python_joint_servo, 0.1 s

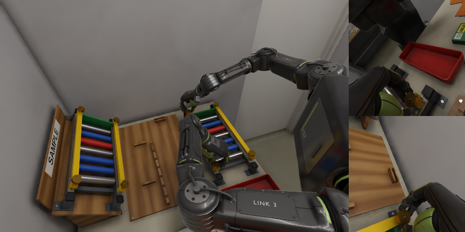R joints 65 59 -77 106 41 -67 67, 530 -297 93, 1 0 -100, 98 -21 1, 15, tips 7 33 123, 26 63 126, 7 63 125, -10 43 56, -22 42 51. L joints 82 10 -98 84 120 -85 -101, 342 -24 93, 0 0 -100, 99 15 0, 17, tips 18 -31 124, 23 -67 126, 6 -59 125, -10 -43 56, -22 -42 51. Torso joints 463. Base. Camera 329 420 782, 26 -67 -70, -95 -31 -6
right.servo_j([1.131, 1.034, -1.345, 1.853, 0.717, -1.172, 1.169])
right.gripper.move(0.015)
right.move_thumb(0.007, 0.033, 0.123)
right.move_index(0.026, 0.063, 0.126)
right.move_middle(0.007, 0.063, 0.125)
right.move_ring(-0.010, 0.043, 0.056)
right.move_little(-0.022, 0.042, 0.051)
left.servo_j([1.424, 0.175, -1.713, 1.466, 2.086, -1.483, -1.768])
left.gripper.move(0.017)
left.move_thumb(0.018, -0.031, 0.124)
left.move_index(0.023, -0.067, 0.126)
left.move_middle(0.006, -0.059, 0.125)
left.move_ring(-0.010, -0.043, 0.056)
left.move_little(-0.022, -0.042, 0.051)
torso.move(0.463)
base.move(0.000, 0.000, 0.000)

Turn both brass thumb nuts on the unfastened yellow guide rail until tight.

right.servo_j([1.133, 1.000, -1.340, 1.855, 0.694, -1.263, 1.253])
right.gripper.move(0.002)
right.move_thumb(0.029, 0.061, 0.111)
right.move_index(0.020, 0.042, 0.118)
right.move_middle(0.005, 0.049, 0.119)
right.move_ring(-0.010, 0.044, 0.056)
left.servo_j([1.426, 0.153, -1.716, 1.443, 2.079, -1.539, -1.830])
left.gripper.move(0.000)
left.move_thumb(0.011, -0.057, 0.113)
left.move_index(0.021, -0.045, 0.119)
left.move_middle(0.006, -0.048, 0.119)
left.move_ring(-0.010, -0.042, 0.056)
left.move_little(-0.021, -0.041, 0.052)
base.move(0.000, 0.000, 0.001)
